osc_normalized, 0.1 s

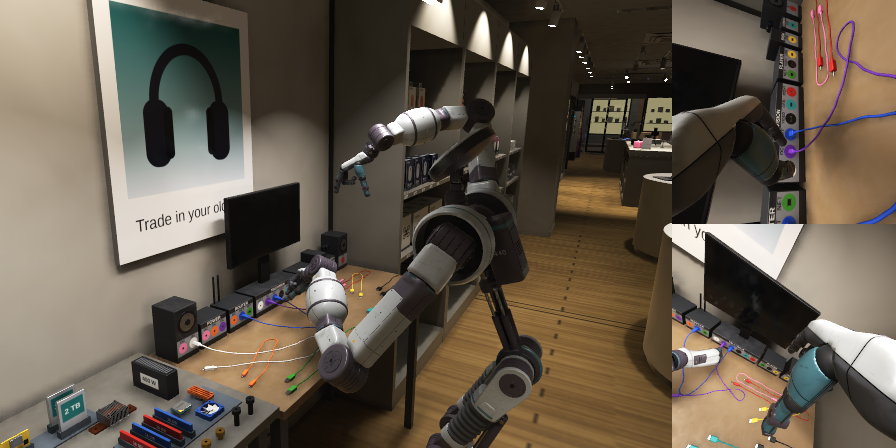R 584 -141 508, 0 0 -100, 100 0 0, 85, tips 21 -14 152, 22 129 153, 8 55 93. L 737 100 104, 62 29 -73, -55 82 -14, 16, tips 21 -32 153, 23 -84 155, 9 -55 92. Base. Camera -321 1540 835, 49 -84 -24, -86 -50 1

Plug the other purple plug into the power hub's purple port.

[0.000, 0.000, 0.000, 0.000, 0.000, 0.000, -0.44, 0.000, 0.000, 0.000, 0.000, 0.000, 0.000, 0.000, 0.000, 0.000, -0.076, 0.005, 0.005, -0.018, 0.024, 0.159, 0.73, 0.000, 0.000, 0.000, 0.000, 0.000, 0.000, 0.000, 0.000, 0.000, 0.000, 0.000, 0.000]
